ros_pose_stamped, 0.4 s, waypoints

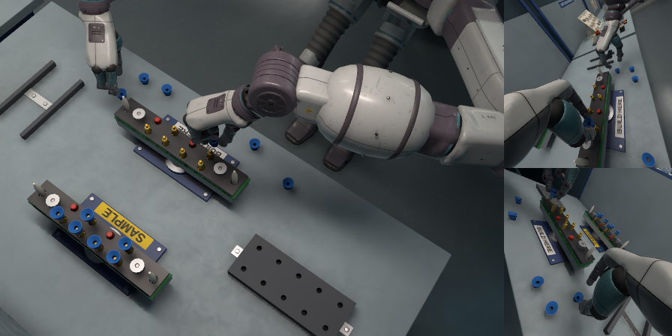R 710 -265 73, 0 -1 -100, 79 61 0, 21, tips 21 29 153, 22 87 154, 9 54 92. L 719 52 151, 1 1 -100, -59 81 1, 6, tips 21 -40 153, 24 -77 154, 9 -55 79. Base. Camera 1088 429 1058, -36 -27 -89, -63 78 2
right_pose: {position: {x: 0.7104, y: -0.2650, z: 0.0726}, orientation: {x: 0.443, y: 0.897, z: -0.002, w: 0.001}}
right_gripper: {position: 0.0213}
right_thumb: {thumb_x: 0.0214, thumb_y: 0.0290, thumb_z: 0.1533}
right_index: {index_x: 0.0224, index_y: 0.0872, index_z: 0.1542}
right_middle: {middle_x: 0.0089, middle_y: 0.0542, middle_z: 0.0924}
left_pose: {position: {x: 0.7193, y: 0.0521, z: 0.1510}, orientation: {x: -0.309, y: 0.951, z: 0.005, w: 0.007}}
left_gripper: {position: 0.0058}
left_thumb: {thumb_x: 0.0214, thumb_y: -0.0400, thumb_z: 0.1529}
left_index: {index_x: 0.0236, index_y: -0.0771, index_z: 0.1540}
left_middle: {middle_x: 0.0089, middle_y: -0.0555, middle_z: 0.0789}
base: {forward: 0.0000, left: 0.0000, turn_left: 0.000}

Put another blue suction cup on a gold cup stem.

right_pose: {position: {x: 0.7105, y: -0.2643, z: 0.0733}, orientation: {x: 0.445, y: 0.896, z: -0.002, w: 0.001}}
right_gripper: {position: 0.0211}
right_thumb: {thumb_x: 0.0210, thumb_y: 0.0294, thumb_z: 0.1534}
right_index: {index_x: 0.0223, index_y: 0.0871, index_z: 0.1542}
right_middle: {middle_x: 0.0089, middle_y: 0.0543, middle_z: 0.0926}
left_pose: {position: {x: 0.7244, y: 0.0470, z: 0.1392}, orientation: {x: -0.308, y: 0.951, z: 0.003, w: 0.008}}
left_gripper: {position: 0.0000}
left_thumb: {thumb_x: 0.0220, thumb_y: -0.0466, thumb_z: 0.1510}
left_index: {index_x: 0.0248, index_y: -0.0717, index_z: 0.1527}
left_middle: {middle_x: 0.0089, middle_y: -0.0555, middle_z: 0.0788}
base: {forward: 0.0001, left: 0.0001, turn_left: 0.001}
